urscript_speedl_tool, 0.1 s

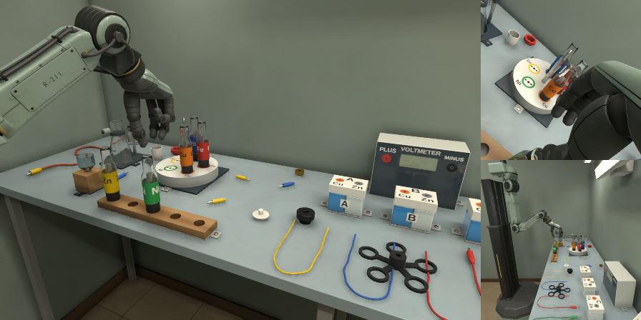R -214 219 718, 1 100 2, 32 -2 95, 38, tips 20 27 148, 31 85 150, 8 85 150, -13 48 79. Base. Camera 427, 0 37 93, 100 1 0

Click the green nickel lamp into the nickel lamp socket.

speedl(in_tool([-0.003, -0.076, 0.151, 0.00, 0.00, 0.00]), a=5)
rq_move(169)
set_thumb([0.000, 0.000, 0.000])
set_index([0.000, 0.000, 0.000])
set_middle([0.000, 0.000, 0.000])
set_ring([0.000, 0.000, 0.000])
set_base([0.000, 0.000, 0.00])
